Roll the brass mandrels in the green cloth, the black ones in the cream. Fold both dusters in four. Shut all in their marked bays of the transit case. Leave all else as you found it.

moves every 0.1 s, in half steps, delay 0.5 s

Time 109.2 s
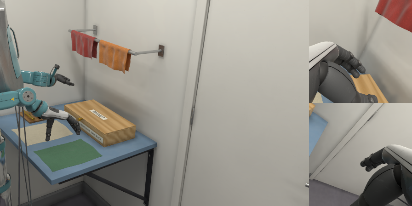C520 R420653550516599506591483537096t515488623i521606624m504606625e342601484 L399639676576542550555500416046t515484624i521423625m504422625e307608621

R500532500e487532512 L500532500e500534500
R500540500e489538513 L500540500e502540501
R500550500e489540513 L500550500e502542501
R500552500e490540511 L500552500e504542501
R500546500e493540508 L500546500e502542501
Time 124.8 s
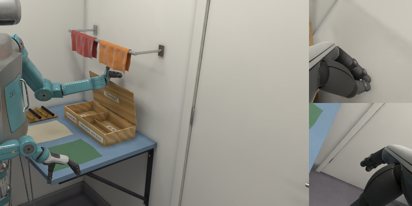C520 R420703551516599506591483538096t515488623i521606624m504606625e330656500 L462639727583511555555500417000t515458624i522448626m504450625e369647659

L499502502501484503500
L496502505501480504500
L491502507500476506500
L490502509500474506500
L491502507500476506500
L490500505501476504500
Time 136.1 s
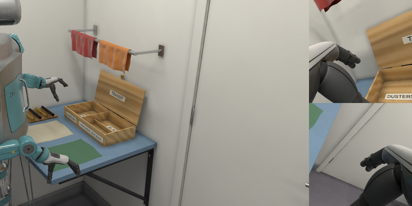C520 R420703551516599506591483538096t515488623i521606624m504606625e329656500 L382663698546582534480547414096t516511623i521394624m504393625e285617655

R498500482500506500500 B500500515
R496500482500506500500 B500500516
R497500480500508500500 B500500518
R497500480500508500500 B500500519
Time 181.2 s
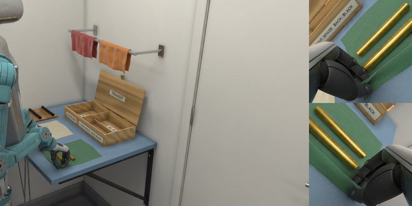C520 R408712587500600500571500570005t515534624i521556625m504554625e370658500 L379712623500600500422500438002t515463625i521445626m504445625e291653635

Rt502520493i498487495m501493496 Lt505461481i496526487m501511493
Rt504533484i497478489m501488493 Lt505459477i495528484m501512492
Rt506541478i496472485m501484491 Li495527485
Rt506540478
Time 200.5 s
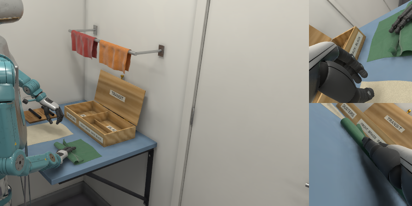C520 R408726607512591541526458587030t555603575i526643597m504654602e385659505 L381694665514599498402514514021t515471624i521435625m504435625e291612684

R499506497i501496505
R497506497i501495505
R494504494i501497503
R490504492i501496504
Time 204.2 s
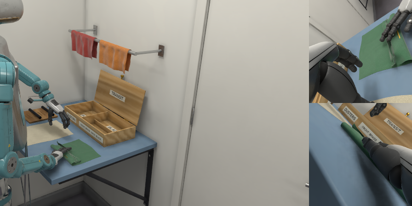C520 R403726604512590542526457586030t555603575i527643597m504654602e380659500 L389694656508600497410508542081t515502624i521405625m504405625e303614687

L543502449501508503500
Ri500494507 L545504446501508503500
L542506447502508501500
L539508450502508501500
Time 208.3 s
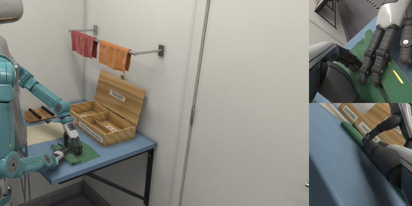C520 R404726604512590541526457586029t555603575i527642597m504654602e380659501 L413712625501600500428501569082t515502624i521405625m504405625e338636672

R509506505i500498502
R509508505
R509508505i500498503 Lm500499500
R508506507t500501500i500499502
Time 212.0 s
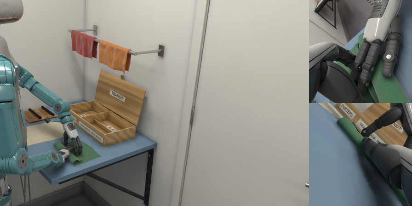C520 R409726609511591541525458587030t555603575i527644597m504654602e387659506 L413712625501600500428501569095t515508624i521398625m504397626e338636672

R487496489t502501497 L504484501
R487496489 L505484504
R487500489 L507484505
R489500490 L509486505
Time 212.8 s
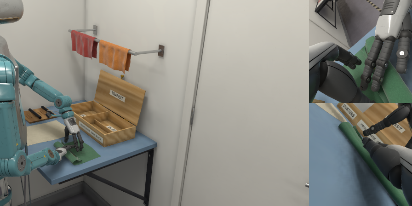C520 R406723606512592538526460588030t555604575i527644597m504654602e387658501 L414705626500600500428499569096t515510624i521398626m504396625e338634675

R497506497 L505496504
Ri500499501
R500502500 L500500500
hold
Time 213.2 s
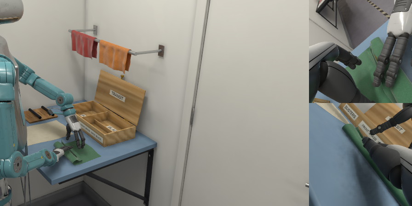C520 R404723604512592538526460588030t556604574i527644597m504654602e384658499 L416702627500600500428499569096t515509624i521398626m504396625e339632675

hold
hold
Ri499498502
hold
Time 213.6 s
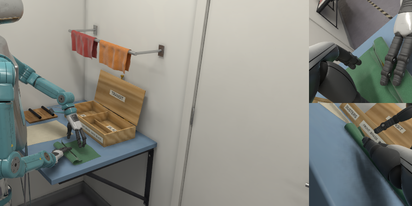C520 R403725603512592538526460588031t556604574i527645595m504654602e383658499 L417701628500600500428499569096t515510624i521398626m504396625e339632676

Ri499497503
R500502500
R501504498
R501504498i500497503
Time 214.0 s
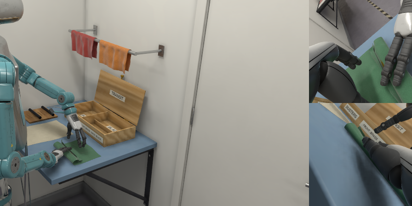C520 R403725603512592538526460588031t556604574i527645595m504654602e382658499 L417701627500600500428499569096t515510624i521398626m504396625e339632676

hold
R502504501
R505504504i499496504
R508504507
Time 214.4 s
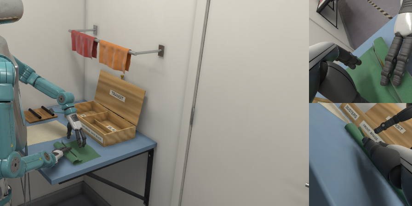C520 R403725603512592538526460588030t556604574i527644596m504654602e382658499 L417701627500600500428499569096t515510624i521398626m504396625e339632676

R508506507
R509506505i499496505
R511504506i499494507
R510506508
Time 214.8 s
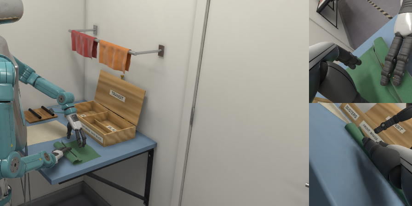C520 R403725603512592538526460588030t556604574i527644595m504654602e382658499 L417701627500600500428499569096t515510624i521398626m504396625e339632676

R510506508i499496505
R510506508
R508506507i500496505
R506504506i500497504
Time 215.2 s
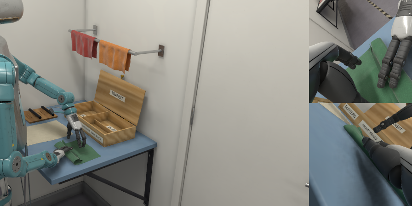C520 R405725605512591539526459588030t556604574i527644595m504654602e383659501 L417701627500600500428499569096t515510624i521398626m504396625e339632676

R506504506i501497504
R505504504i501498503
hold
Ri500496504
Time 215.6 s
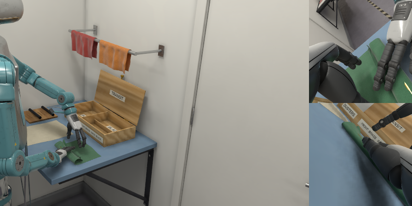C520 R407725606512591539526459588030t556604574i526643597m504654602e385659503 L417701627500600500428499569096t515510624i521398626m504396625e339632676

Ri500494506
hold
Ri500498502
Ri500499501
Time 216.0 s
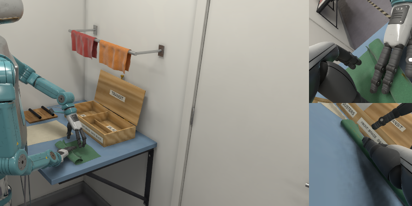C520 R408726608512591538526460588030t556604574i526643598m504654602e387659504 L417701627500600500428499569096t515510624i521398626m504396625e339632676

Ri500499500
Ri501500500
Ri500500499
hold
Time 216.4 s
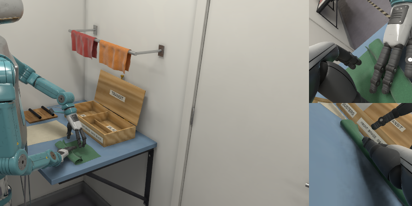C520 R408725608512591539526460588029t556604574i527641600m504654602e387659504 L417701627500600500428499569096t515510624i521398626m504396625e339632676

Ri500500501
Ri500501500
hold
Ri500499501
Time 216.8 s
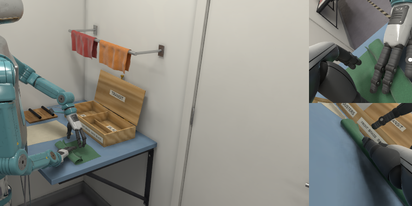C520 R408726608512592538526460588029t556604574i527642598m504654602e387659504 L417701627500600500428499569096t515510624i521398626m504396625e339632676

Ri500499501
Ri500498501
Ri500499500
Ri500498501
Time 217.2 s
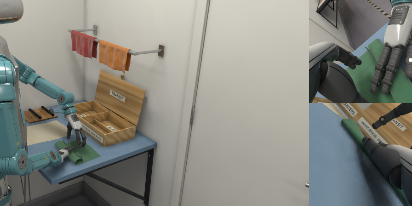C520 R408726608512592538526460588030t556604574i527645596m504654602e387659504 L417701627500600500428499569096t515510624i521398626m504396625e339632676

Ri501500500
Ri501499501
Ri501500499 L496496505500498500500t500493501i500502500m500505500
Ri500499500 L488486517498492499500t500487501i500508500m500510500
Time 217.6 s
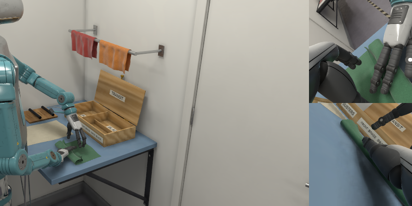C520 R408725608512591539526460588030t556604574i527644597m504654602e387659504 L417701627500600500428499569096t515510624i521398626m504396625e339632676

Ri500499499 L479478531497488497500t500486501i500508500m500512500
Ri500498500 L474474538498486495500t500489500m500512500
Ri501500498 L468474542498484495500t500498500i500507499m500506500
Ri501500497 L465480545495482496500t500497499i500507499m500505500
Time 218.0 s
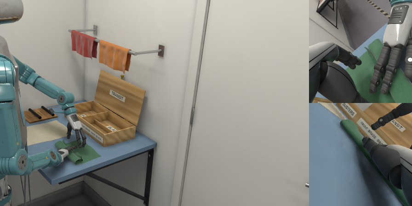C520 R408725608512591539526459588030t556604574i527644597m504654602e387659504 L417701627500600500428499569096t515510624i521398626m504396625e339632676

Ri501501496 L462488548495480496500t500498500i500503500m500504500
Ri500501500 L457496551498478495500t500500499i500499500m500501500
L454500552498476495500t500494500i500504500m500503500
Ri499501501 L454500552498476495500t500499500i500501500m500501500
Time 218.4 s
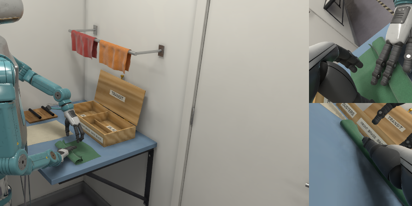C520 R408725608512591539526460588030t556604574i527644597m504654602e387659504 L413697633502600499422502563073t515496625i521407626m504408625e332629680

Ri499499502 L455500550499476496500t500496500i500501500m500502500
L453502549499476496500t500501500i500499500m500501500
L456502548497478497500i500501500m500500499
L457500544497480497500i500501500m500499500
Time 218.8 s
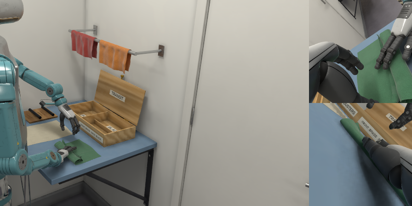C520 R408726607512592538526460588030t556604574i528644594m504654602e387659504 L404694643506600497414506551065t515493624i521412626m504413625e319625684

L461500539499482496500m500499500
L465502534499484497500
Ri500499501 L474500525499488497500
L487500512
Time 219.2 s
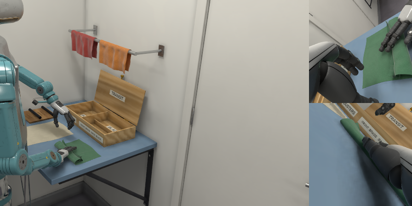C520 R408726607512592538526460588030t556604574i527644596m504654602e387659504 L394694654510599497406510534061t515490624i521414626m504415625e305619686

hold
hold
hold
R501502503
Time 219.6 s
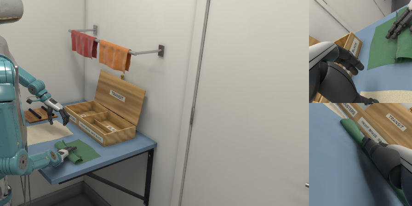C520 R408726607512592538526460588030t556604574i527644596m504654602e387659504 L386694663513599497403513520062t515491624i521415626m504414625e296613686

R504504506
R508504507
R510504508
R510504508t499501500
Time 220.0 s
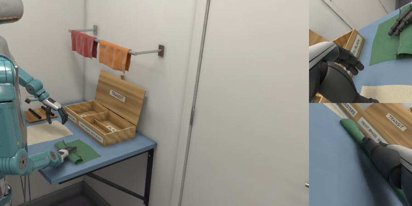C520 R408726607512592538526460588030t556604574i527643597m504654602e387659504 L384694664514599497403514518062t515491624i521415626m504414625e294612686

R510506508t499500500
R510506508t499500501
R510504508
R512504508
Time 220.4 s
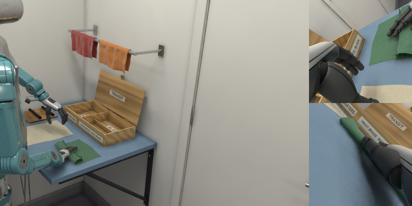C520 R409726609512592538526460588030t556604574i527643597m504654602e387659506 L384694664514599497403514518062t515491624i521415626m504414625e294612686

R512506508t498500502
R512506508t497500502
R510504508t496501502
R510504508
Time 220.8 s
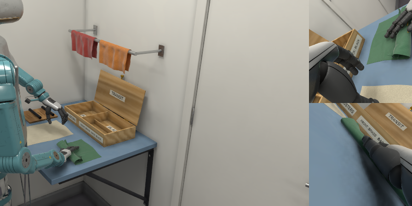C520 R411727610512591539526460588030t557604573i527643597m504654602e389659508 L384694664514599497403514518062t515491624i521415626m504414625e295612686

R510506508t496501502i501500500
R509506505t495501502
R509506505t493501502
Rt496500502
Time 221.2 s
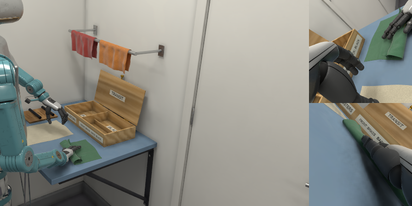C520 R413727612512591539526459588030t558604574i527643597m504654602e391659510 L384694664514599497403514518062t515491624i521415626m504414625e295612686

Ri500499501
hold
Ri501499502
Lt500499500i500501500m500502500
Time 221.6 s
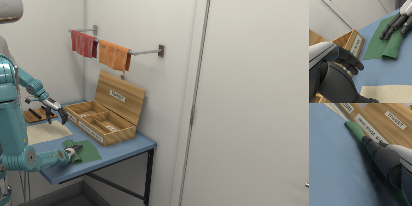C520 R415727614512591539526459588030t557604574i527644596m504654602e392659512 L384694664514599497403514518062t515491624i521415626m504414625e295612686

R501494496 L506500494501498503500t500496500m500501500
R500482494i501499501 L512502485501494503500t500499500m500501500
R498474493t497501501i501499501 L516500478501490503500i500501500m500501500
R496472492t500500499i500500499 L517500476501488504500
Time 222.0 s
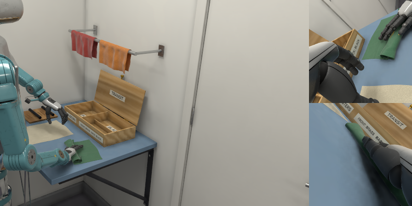C520 R415727614512591539526459588030t556604574i526643596m504654602e392659512 L384694664514599497403514518062t515491624i521415626m504414625e294612686

R498478487t502500499i499500500 L517500474501488504500
R500484481502498501500 L518500472501488504500
R504488472t502500499 L521500469501486503500
R509490461500500500500 L521500469501486504500
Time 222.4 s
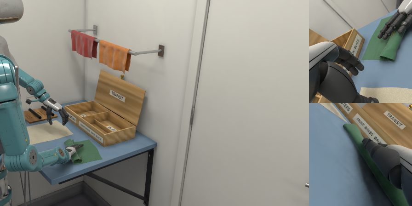C520 R416724613512592538526460588030t553604576i527643597m504654602e394658510 L386694662512599498402513515059t515489624i521415626m504415625e295614685

R512490453 L522500467501486504500
R516490448 L525500466501486504500
R517492445 L525502464501484503500
R517494440 L525500464499484502500
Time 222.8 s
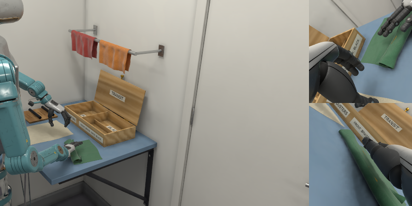C520 R415720610512592539526460588030t555604575i527644597m504654602e396657505 L390694657509600499401509506059t515490624i521416626m504416625e296622681

R514496441 L525502464499486502500e530538470
R515496446500502500500 L525504464499486502500
R512498447500506500500 L525506464499486502500
R510498448500510500500 L525506466499486502500
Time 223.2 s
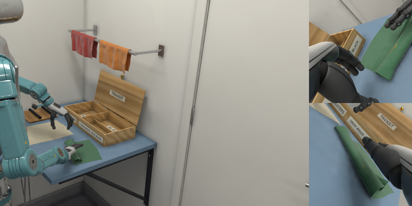C520 R418717600512592538526460588029t555604574i527643597m504654602e399655496 L395694650506600500400506495059t515490624i521416626m504416625e300632675

R509498450500510500500 L525506466501486503500
R508498452500510500500 L525506466501486503500
R508498454500510500500 L524506468499486502500
R508498454498510499500 L523508470499486502500
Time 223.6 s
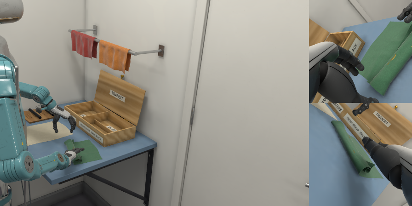C520 R422716587512592538527460588029t555604574i527643597m504654602e399651485 L400695642504600500401504484059t515490624i521416626m504416625e306641668

R507498456499510497500 L521508469499486502500
R506500458501510498500 L521508471499488502500
R505500461500508500500 L519506475499490502500
R504500465500508500500 L519506477499490502500
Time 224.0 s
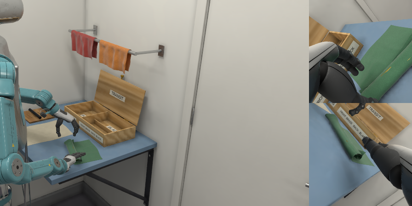C520 R424716576515592537533460585029t555604574i527643597m504654602e393648477 L405696634503600501404503473059t515490624i521416626m504416625e313649659

R505500468500508500500 L518506479499490502500
R504500472500506500500 L513506481501492503500
R502500482 L508504488
L503502497500498500500
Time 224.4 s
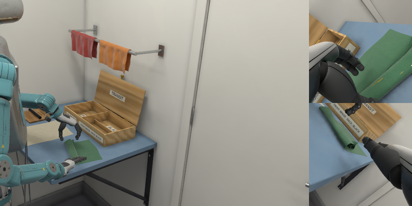C520 R425715567518592536539460583029t555604574i527643597m504654602e386646471 L410698628501600500407501464059t515490624i521416626m504416625e319654650

L500500500
hold
hold
L501506498
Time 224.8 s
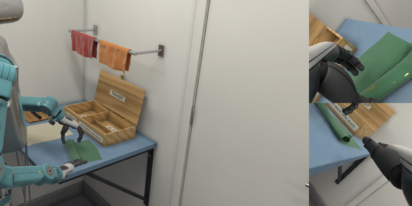C520 R426715560519592535543460581029t555604574i526643597m504654602e382644468 L413699624499600500409499458059t515490624i521416626m504416625e324656644

L503514499500502500500
L503522497
L504524495
L502526494500502500500e502500501
L504528495e501500503
